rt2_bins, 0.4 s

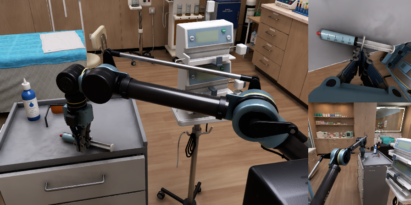R -34 897 896, -1 -1 -100, 22 -97 0, 2. Camera -547 261 1517, 72 48 -50, 55 -83 0

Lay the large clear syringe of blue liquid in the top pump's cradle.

0 128 128 139 128 128 128 255
